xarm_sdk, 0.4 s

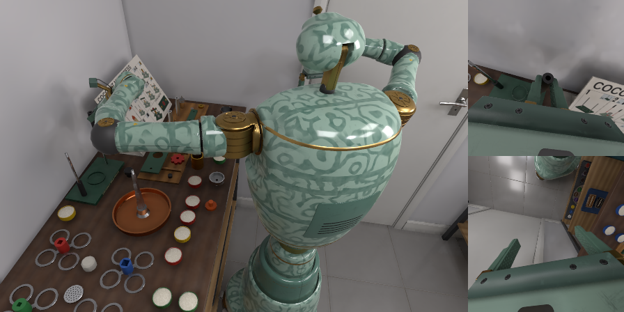R 404 -198 283, 0 0 -100, 0 100 0, 110. L 464 643 252, 26 72 -64, 94 -34 0, 18. Base. Camera -535 432 892, 71 -23 -67, -28 -96 4
right.set_servo_cartesian([404.0, -197.7, 282.9, -180.0, -0.1, -180.0])
right.set_gripper_position(850)
left.set_servo_cartesian([463.7, 642.9, 252.0, -179.8, -49.9, 69.9])
left.set_gripper_position(138)
base.move(0.0, 0.0, 0.0)

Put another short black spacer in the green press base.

right.set_servo_cartesian([403.8, -198.0, 283.0, -180.0, 0.0, -180.0])
left.set_servo_cartesian([464.0, 642.9, 243.8, -179.9, -49.9, 69.9])
left.set_gripper_position(0)
base.move(0.2, 0.0, 0.0)
